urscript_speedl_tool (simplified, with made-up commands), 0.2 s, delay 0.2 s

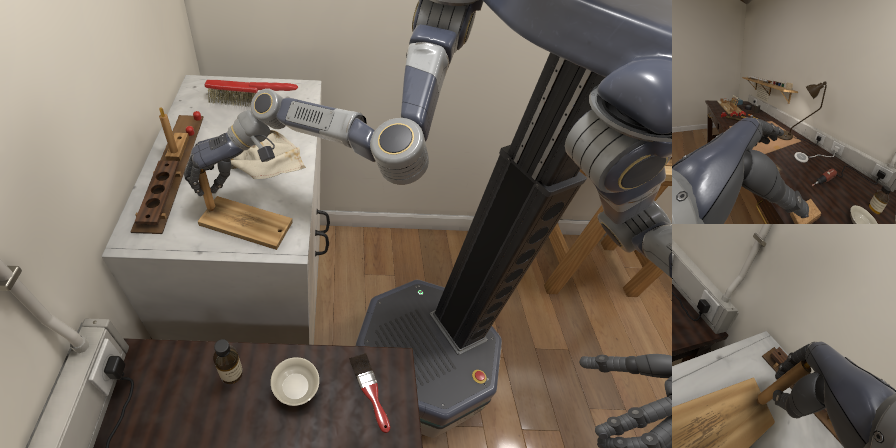R -265 696 703, -26 96 -8, -91 -27 -31, 12, tips 15 33 124, 23 61 125, 6 60 125, -10 43 56, -22 42 51. L 352 546 198, -83 54 9, 32 33 89, 96, tips 15 12 123, 21 -106 124, 4 -106 125, -13 -107 122, -28 -104 102. Base. Camera 779, 3 75 66, 100 -4 0

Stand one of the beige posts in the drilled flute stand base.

right: speedl(in_tool([0.000, -0.005, 0.019, 0.00, 0.00, 0.00]), a=5)
right: rq_move(254)
right: set_thumb([0.000, 0.000, 0.000])
right: set_index([0.000, 0.000, 0.000])
right: set_middle([0.000, 0.000, 0.000])
right: set_ring([0.000, 0.000, 0.000])
right: set_little([0.000, 0.000, 0.000])
left: speedl(in_tool([0.000, 0.000, 0.000, 0.00, 0.00, 0.00]), a=5)
left: rq_move(0)
left: set_thumb([0.000, 0.000, 0.000])
left: set_index([0.000, 0.000, 0.000])
left: set_middle([0.000, 0.000, 0.000])
left: set_ring([0.000, 0.000, 0.000])
left: set_little([0.000, 0.000, 0.000])
set_base([0.000, 0.000, 0.00])
